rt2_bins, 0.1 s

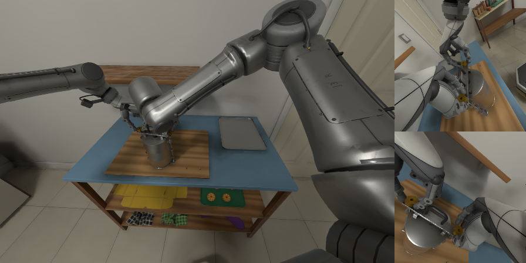R 593 -7 209, 0 -1 -100, 89 -45 0, 25, tips 15 30 134, 26 71 135, 6 71 135, -11 44 68. L 650 117 209, 0 0 -100, 1 100 0, 17, tips 16 -34 134, 26 -67 135, 6 -67 135, -11 -46 60. Base. Head -14 38. Camera 140 -19 552, 76 -19 -62, -24 -97 0

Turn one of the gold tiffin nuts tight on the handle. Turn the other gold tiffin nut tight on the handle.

0 127 128 128 128 128 128 215 128 128 128 128 128 128 128 127 128 128 128 128 128 128 128 128 128 128 250 128 128 129 128 128 128 128 128 128 128 128 128 128 128 128 128 128
